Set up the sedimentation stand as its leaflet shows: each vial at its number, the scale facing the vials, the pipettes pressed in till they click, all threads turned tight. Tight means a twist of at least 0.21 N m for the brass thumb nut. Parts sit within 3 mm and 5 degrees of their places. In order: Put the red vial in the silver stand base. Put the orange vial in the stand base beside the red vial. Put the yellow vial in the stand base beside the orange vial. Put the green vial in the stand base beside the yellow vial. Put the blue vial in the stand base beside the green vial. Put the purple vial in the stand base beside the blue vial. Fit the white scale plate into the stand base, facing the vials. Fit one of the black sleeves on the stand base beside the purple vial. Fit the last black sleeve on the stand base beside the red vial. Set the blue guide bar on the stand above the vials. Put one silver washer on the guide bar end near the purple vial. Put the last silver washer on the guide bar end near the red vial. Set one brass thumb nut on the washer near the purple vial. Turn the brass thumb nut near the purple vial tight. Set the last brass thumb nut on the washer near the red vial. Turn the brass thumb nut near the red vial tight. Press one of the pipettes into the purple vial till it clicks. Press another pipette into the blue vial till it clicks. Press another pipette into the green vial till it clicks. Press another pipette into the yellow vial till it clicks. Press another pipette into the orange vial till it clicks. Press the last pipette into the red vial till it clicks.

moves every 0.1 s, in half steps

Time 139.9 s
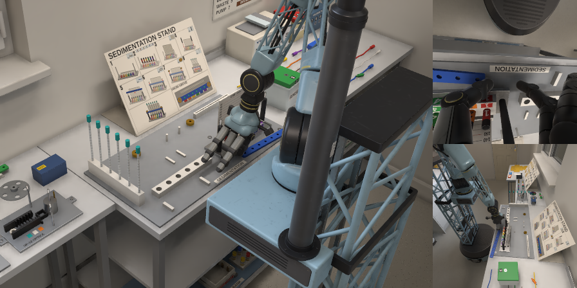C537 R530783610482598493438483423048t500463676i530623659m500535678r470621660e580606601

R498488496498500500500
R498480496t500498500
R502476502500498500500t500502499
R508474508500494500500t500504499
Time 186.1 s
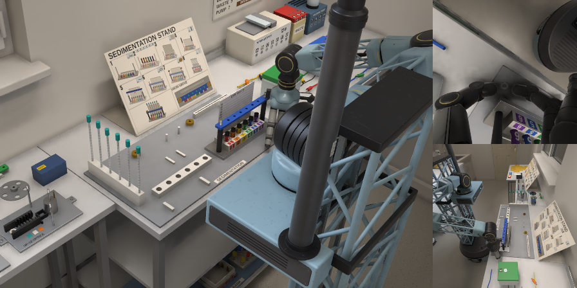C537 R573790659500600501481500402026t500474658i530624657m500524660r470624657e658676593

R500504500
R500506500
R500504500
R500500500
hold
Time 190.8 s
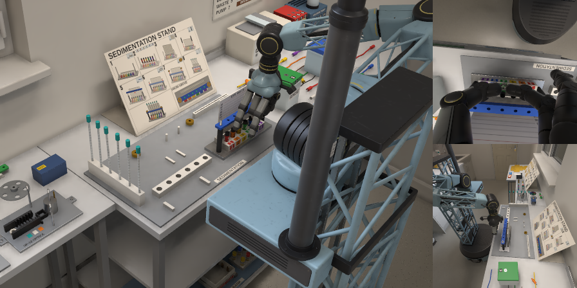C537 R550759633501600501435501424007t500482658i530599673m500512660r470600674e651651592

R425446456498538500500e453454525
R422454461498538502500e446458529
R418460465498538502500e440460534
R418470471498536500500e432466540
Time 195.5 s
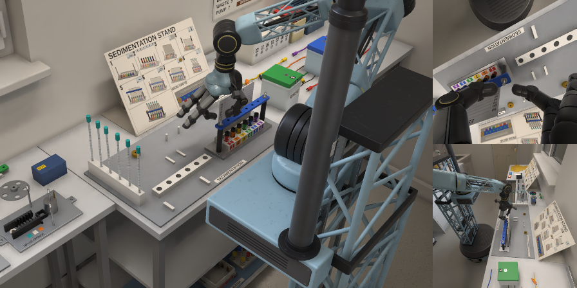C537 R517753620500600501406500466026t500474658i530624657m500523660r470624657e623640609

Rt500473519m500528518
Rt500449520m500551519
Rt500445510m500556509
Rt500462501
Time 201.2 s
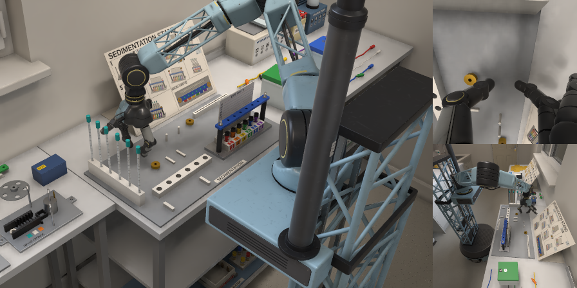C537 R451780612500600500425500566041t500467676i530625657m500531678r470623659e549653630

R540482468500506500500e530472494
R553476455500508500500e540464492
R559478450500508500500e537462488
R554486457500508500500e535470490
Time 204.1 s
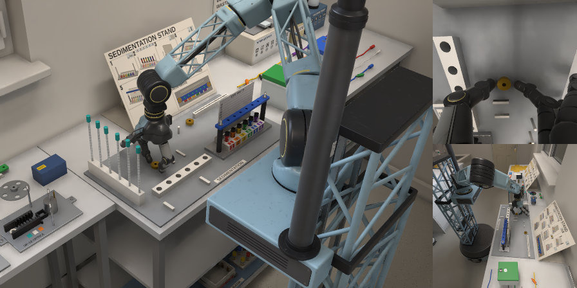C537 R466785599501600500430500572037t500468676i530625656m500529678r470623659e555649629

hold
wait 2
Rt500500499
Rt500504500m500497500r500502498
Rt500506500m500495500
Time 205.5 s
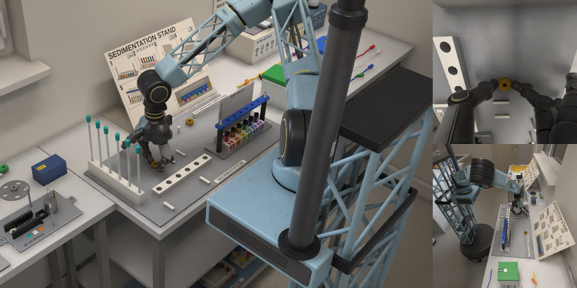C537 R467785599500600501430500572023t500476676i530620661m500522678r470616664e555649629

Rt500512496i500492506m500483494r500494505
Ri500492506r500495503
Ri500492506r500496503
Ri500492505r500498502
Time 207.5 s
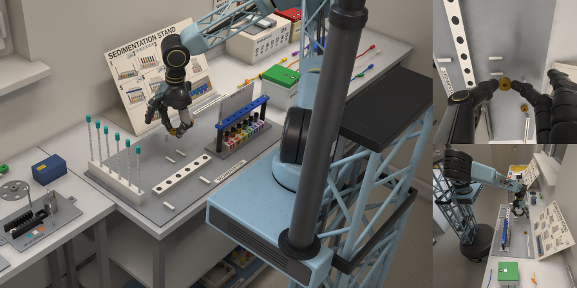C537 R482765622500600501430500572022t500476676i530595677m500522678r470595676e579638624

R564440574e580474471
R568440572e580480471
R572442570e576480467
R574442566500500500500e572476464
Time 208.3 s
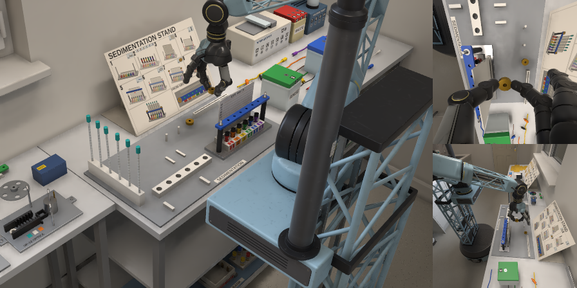C537 R513742650500600501430499572022t500476676i530595677m500522678r470595676e610629610

R593458551e564490458
R597464548e562494458
R601470544e562496458
R605478542e560500460
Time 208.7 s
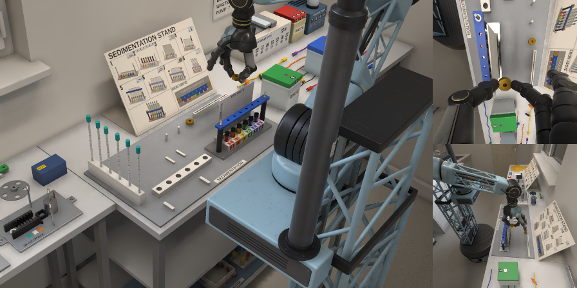C537 R533735659500600501430499572022t500476676i530595677m500522678r470595676e623628601

R608492536e558506463
R606506532e556512465
R592520525e547518473
R573534518
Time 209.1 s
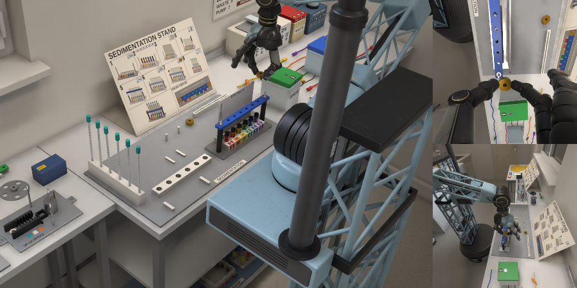C537 R553737665500600500430500572022t500476676i530595677m500522678r470595676e635631594

R545540509
R522538505
R506526502
R500514500
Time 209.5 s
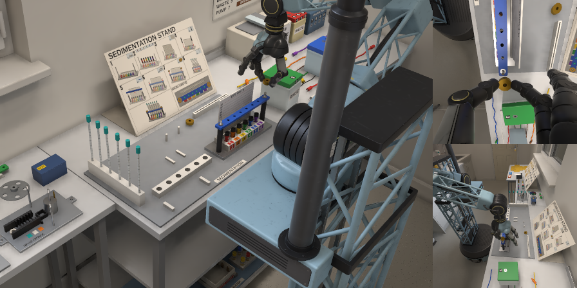C537 R557744667500600500430500572022t500476676i530595677m500522678r470595676e638634594

hold
hold
hold
hold
R500502496
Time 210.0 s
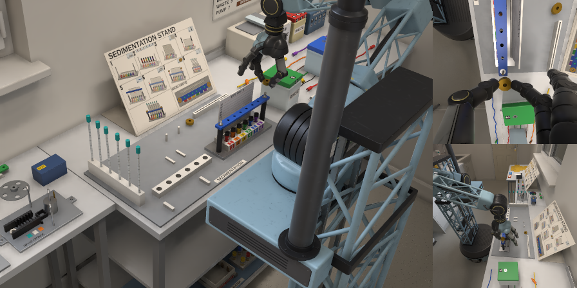C537 R557744667500600500430500572022t500476676i530595677m500522678r470595676e638634594

R500506494
R500508494
R498508494e506508502
R498508494
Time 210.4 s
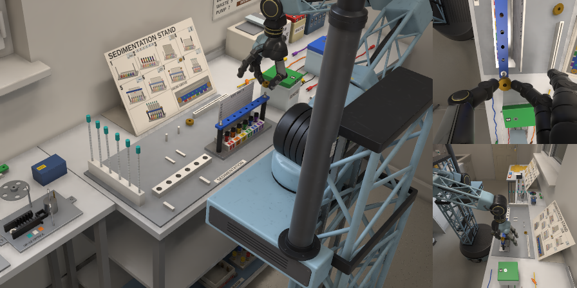C537 R557746665500600501430500572022t500476676i530595677m500522678r470595676e638634594

R500508494
R500508494
R498510494
R500510496
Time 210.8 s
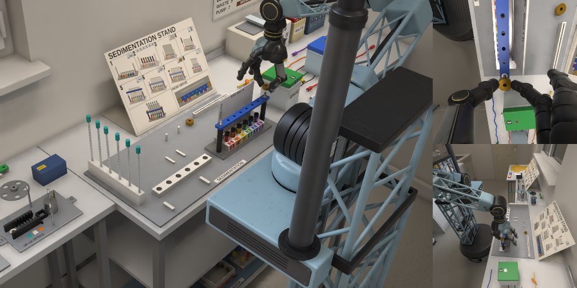C537 R557748664500600500430500572022t500476676i530595677m500522678r470595676e639635595

R500508498
R500508498
R498510498
R498512500
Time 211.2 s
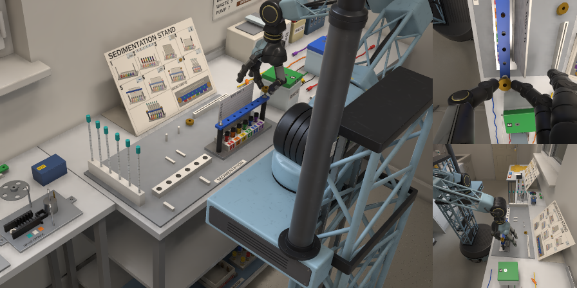C537 R557750664500600500430500572022t500476676i530595677m500522678r470595676e638636595

R500510500
R500510500
R500510500
R500510500
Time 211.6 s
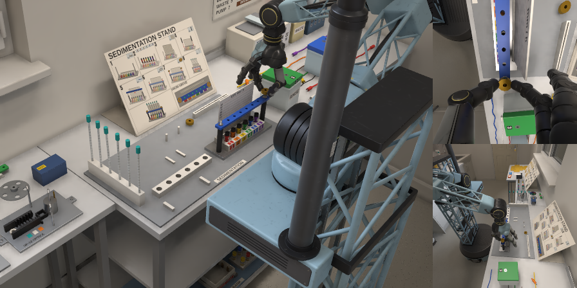C537 R557752664500600501430500572022t500476676i530595677m500522678r470595676e638637596

R500508500e504512504
R500508498e506512502
R500508498e504508502
R500506500e500502502
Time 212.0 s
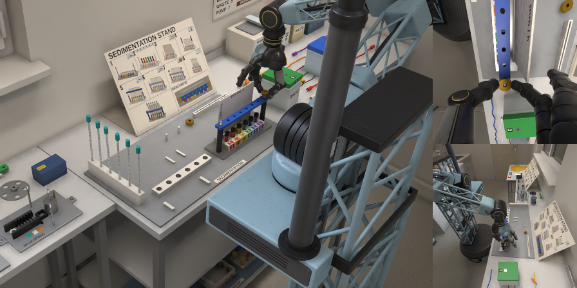C537 R557754664500600501430500572022t500476676i530595677m500522678r470595676e639639597

R500504498
R500506498
R500500500
hold
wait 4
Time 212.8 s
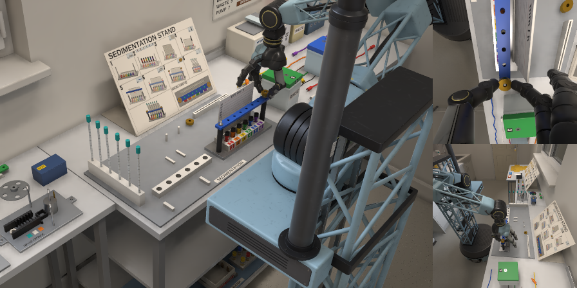C537 R557754664500600501430500572022t500476675i530595677m500522678r470595676e639638597

R500500498500508500500t500509497m500485494r500499500
R500500498500518500500t500507498m500488496
R500500500500532500500t500505499m500490497
R498500500500546500500t500504499i500500499m500491498r500501500e490486501
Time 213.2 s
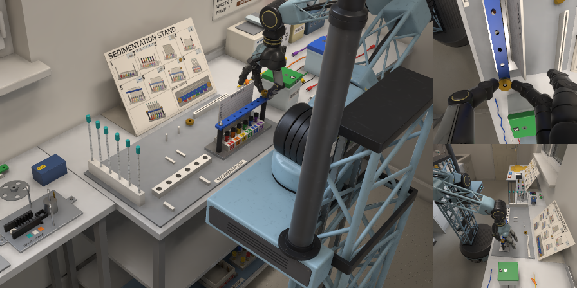C537 R557754664500600501443499582023t500476676i530595677m500522678r470594676e638636596

R500500500500564500500i500502499m500492498r500503499
R500502500498580500500t500504499i500504498m500494498r500505498e480472499
R500502500498590500500t500503499i500507496r500507497e474468498
R502502500500594500500i500508495m500495498r500508496e474466496
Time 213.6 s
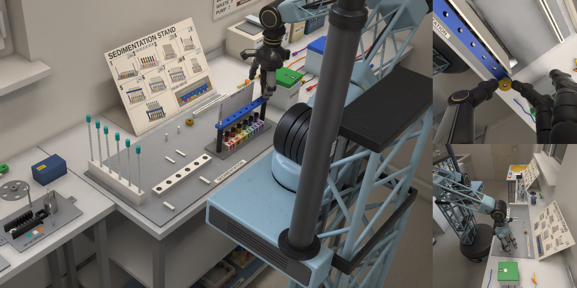C537 R557754664500600500496500600024t500475676i530600674m500522678r470600674e634631596

R502500500500594500500t500502499i500509495m500495499r500508495
R502500498500594500500t500503499i500507496m500494499r500506496e470462496
R500502498500588500500t500504499i500503499m500493498r500503498
R500500498500558500500i500499501r500499501
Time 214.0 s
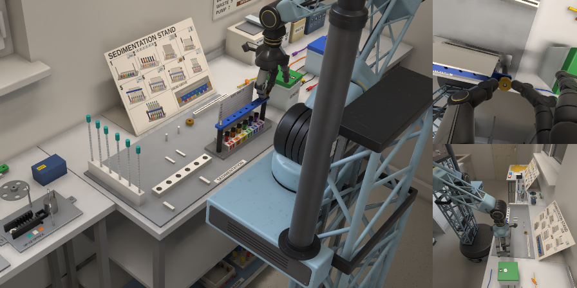C537 R557754664500600500556500583024t500475676i530608670m500523678r470607670e627623595

Ri500497502r500497502
hold
hold
R500502500500496500500t500502499m500497499r500501500
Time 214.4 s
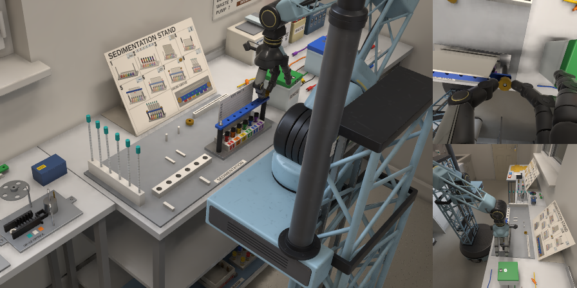C537 R557754664500600501559500581024t500475676i530605671m500523678r470604672e626622595

R502502500500490500500t500501500i500501499m500500501e510512501
R500502500500460500500t500499500m500501500e520522503
R500502500500428500500m500501500e530532504
R500500500500410500500t500498500e534538504
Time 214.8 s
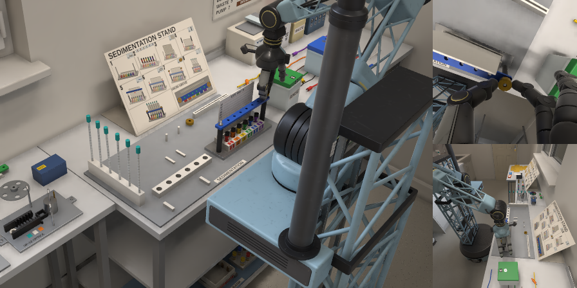C537 R557754664500600500528500596027t500474676i530606670m500524678r470606671e629625596

R500500500500406500500m500501500
R498500500500416500500t500497500m500503500e526534502
R498498500500450500500t500498500
R500500498500482500500i500506496m500501500r500506496
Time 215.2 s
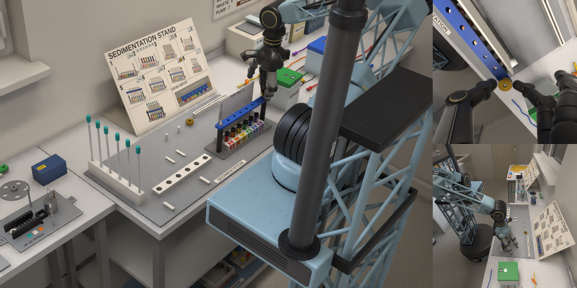C537 R557754664500600500482500598032t500471676i530606670m500527678r470606671e634632596

Ri500511493r500511492
Ri500512492r500512491
Ri500511492r500512491
R509498510i500508493r500509493
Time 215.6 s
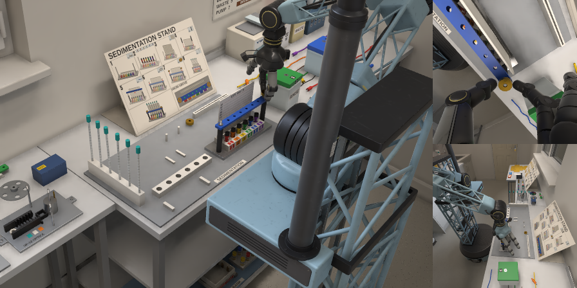C537 R557754664500600500481500598032t500471676i530620661m500527678r470621660e634632596

R521494521i500506495
R524492527r500502498e510510499
R512492525
R493496510r500502498
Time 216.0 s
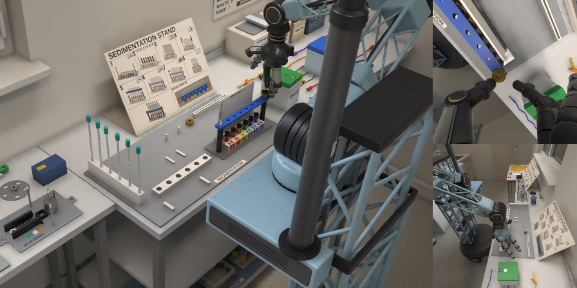C537 R560753669500600500481500598035t500468677i530624657m500527678r470622660e636633596

R482498493t500502499r500503497
R473498486
R467500490t500505498r500504496
R466502500
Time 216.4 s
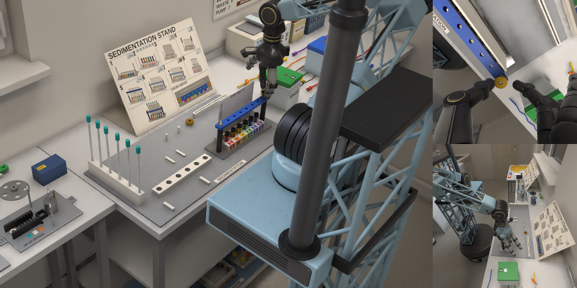C537 R556753666500600500481500598036t500467676i530624657m500527678r470622660e633632597

R468502508t500506498e485510519
R474500500t500507498
R481502479t500509498
R498500462
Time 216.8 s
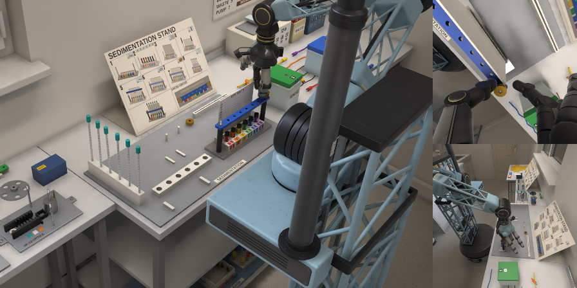C537 R551753664500600500481500598030t500473675i530624657m500527678r470622660e631632599

R515500455t500502500e518484473
R525500475t500498501
R524500501t500497501
R525500513
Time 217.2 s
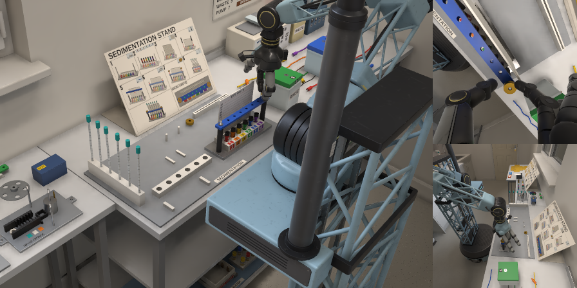C537 R555752661500600501481499598035t500472675i530624657m500531679r470622660e634630595

R529502510
R530502500m500495499
R528502492m500493498e519502485
R524500503e516506491
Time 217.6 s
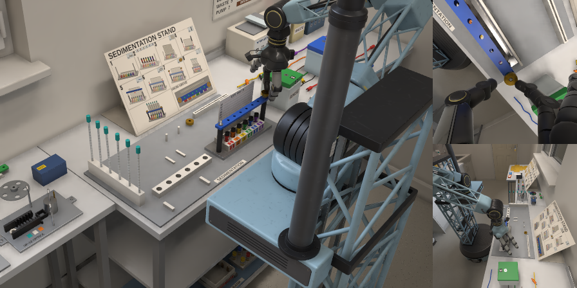C537 R561753661500600501481499598036t500472675i530624657m500532679r470622660e637630593

R517500523m500491498e506514506
R502500540e493516518
R486502543m500499500e484518527
R477500523m500503501
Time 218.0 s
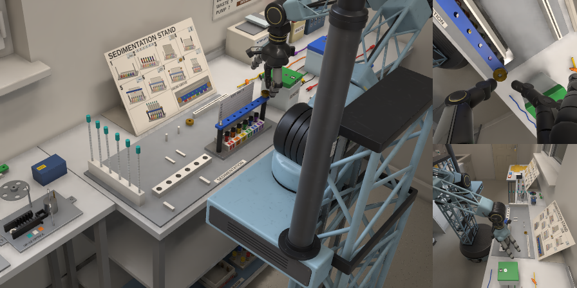C537 R561753669500600500481500598030t500471676i530624657m500524677r470622660e636633595

R476500497
R473500486
R467500490
R466500500t500503500
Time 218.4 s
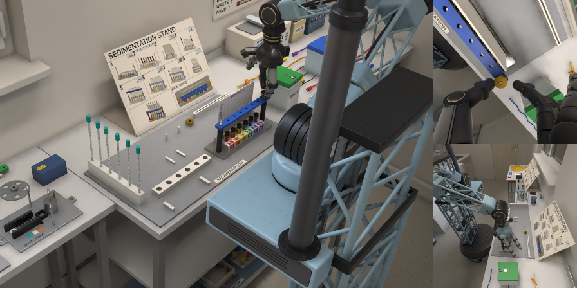C537 R556753667500600500481500598036t500467676i530624657m500527678r470622660e633632597

R466502508t500505500e485506517
R474502498t500506499e491504511
R483502477t500508499e498494498
R500500462t500507498e509484481
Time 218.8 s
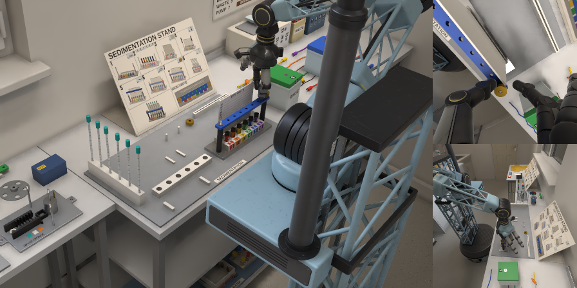C537 R551753664500600500482500598031t500472676i530624657m500527678r470622660e631632599

R516498457t500502499e518482473
R525500477t500499500
R524500501t500497501
R525502513
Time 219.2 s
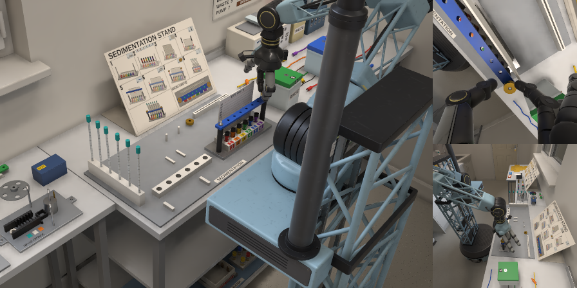C537 R555753661500600501481499598035t500472676i530624657m500531679r470622660e634630595

R529502508m500495499
R530502498t500499500
R528500492m500493499e519502485
R524500503m500492498
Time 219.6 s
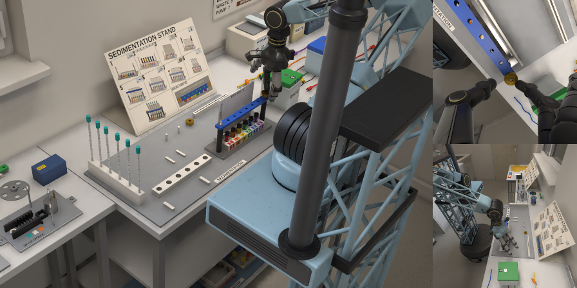C537 R561753661500600501482499598038t500471676i530624657m500532679r470622660e637630593

R517502523m500491498
R502502540m500492498
R486500543m500499500e484520527
R477500523m500502501
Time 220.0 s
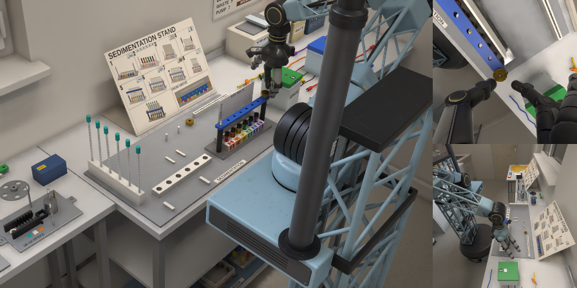C537 R561753668500600500481500598031t500470676i530624657m500524677r470622660e636633595

R478500497m500503501
R473500488
R467500490t500503499
R466500500t500504499m500501500
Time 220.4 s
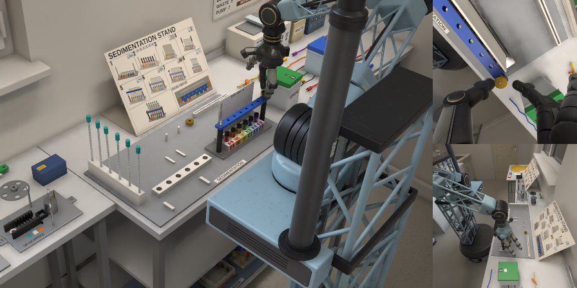C537 R556753667500600500481500598036t500467677i530624657m500526678r470622660e633632597

R468500508t500506499e485506517
R474500498t500507499
R483502479t500508498
R490502473t500507498
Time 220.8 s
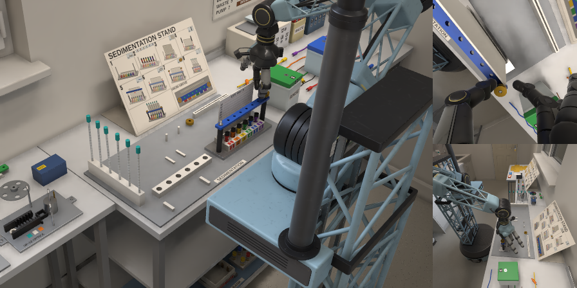C537 R551753664500600500482500598031t500472675i530624657m500527678r470622660e631632599

R497500482t500502500
Rt500499501
R500500500t500497501
hold
R504498494
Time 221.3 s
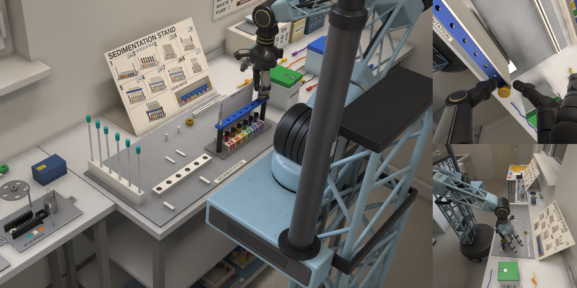C537 R551753663500600500482500598032t500472676i530624657m500527678r470622660e631631598

R513500481e515496485
R522500473e521494479
R525500486
R522500507
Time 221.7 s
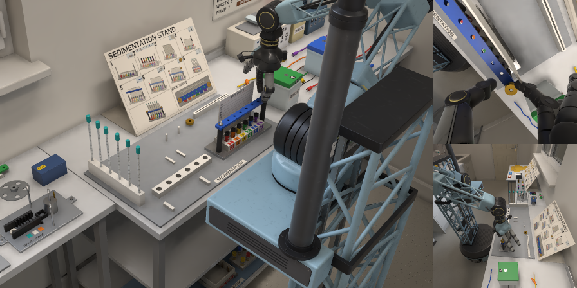C537 R554753660500600501481499598037t500471676i530624657m500532679r470622660e634630595

R527502512
R530500506m500493499
R530500494m500493498
R528500494m500491498e517502487
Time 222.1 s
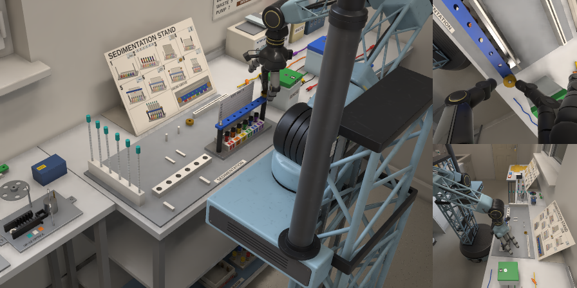C537 R559753662500600501481499598038t500471676i530624657m500533679r470622660e636630593

R523502513m500490498e512510497
R512502533m500489497e501518512
R494502542e487518525
R480500535m500501500e482514527
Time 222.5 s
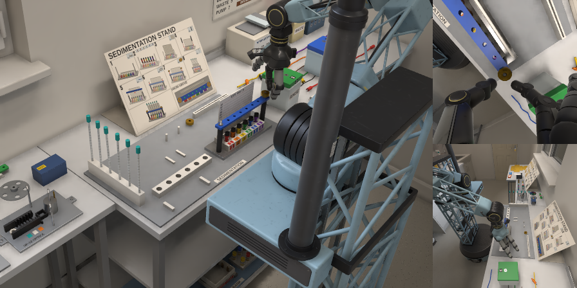C537 R562753667500600500482500598028t500471676i530624657m500522677r470622660e637633595

R477498511m500504502
R477500491m500505502
R469500486m500503501
R466500494t500503499
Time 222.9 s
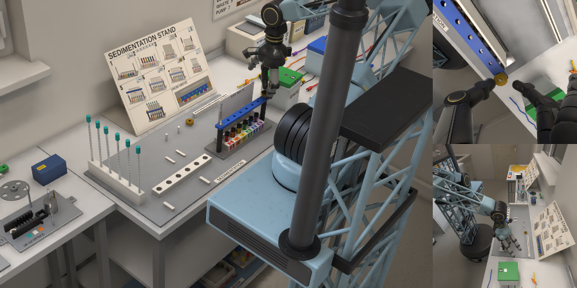C537 R558753667500600500481500598035t500468676i530624657m500526678r470622660e634632597

R466500504t500504499
R472500506t500506499e487506515
R479500487e496500502
R490500469t500507499e505490490
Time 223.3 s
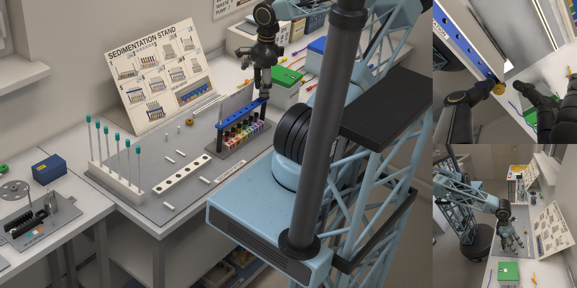C537 R552753666500600500481500598034t500469676i530624657m500527678r470622660e631632599

R508500457t500505499e515484477
R520498465t500500499
R525500488t500498500
R524500507
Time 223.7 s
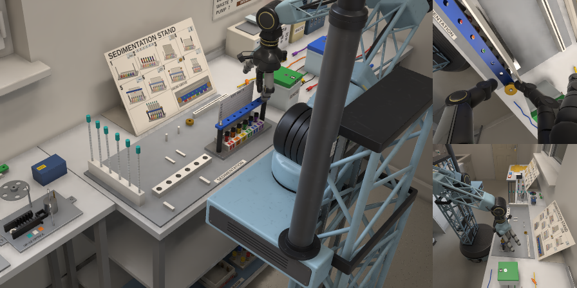C537 R554753660500600501481499598036t500472675i530624657m500531679r470622660e634630595

R527502510m500495499
R530502504m500494498
R530502494m500493498
R528502496m500491498e517504487
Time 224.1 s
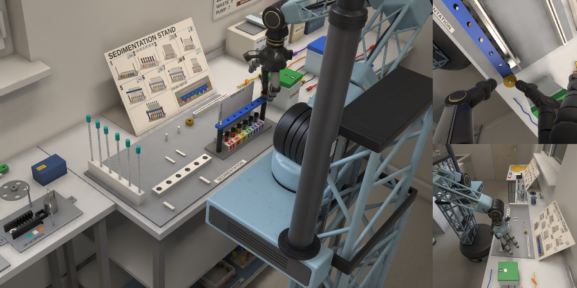C537 R559753662500600501481499598038t500471676i530624657m500533679r470622660e636630593

R521500513m500490498e512512499
R510500533m500489497e501518512
R494500542m500494498e487518525
R482502535m500501500
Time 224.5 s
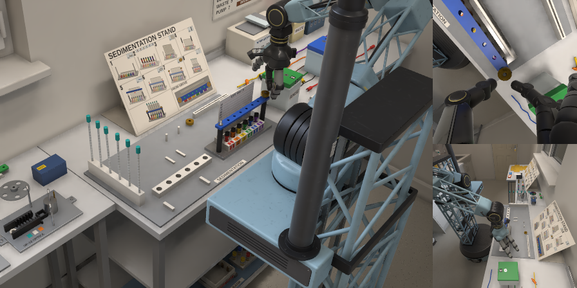C537 R562753667500600500482500598028t500471676i530624657m500522676r470622660e637633595

R477500511m500504501
R475500489m500504502
R469500486m500503501
R466500494
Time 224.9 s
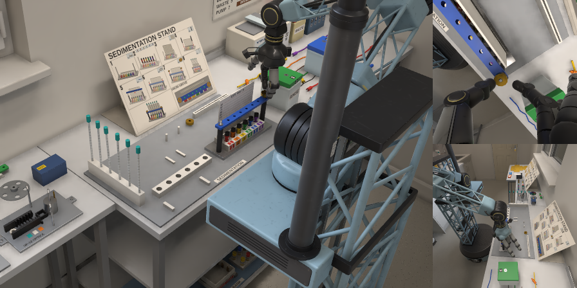C537 R558753667500600500481500598034t500468676i530624657m500526678r470622660e634632597

R468500504t500503500e485506515
R472502506t500505499
R479502487t500506499
R488500469t500507499
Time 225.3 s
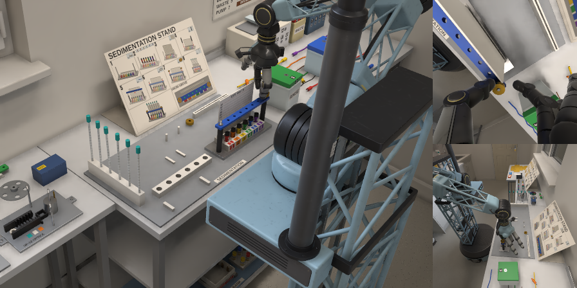C537 R552753666500600500481500598035t500469676i530624657m500527678r470622660e631632599

R508498457e515484477
R520498465t500501500e523490475
R525502488t500498500
R522502507
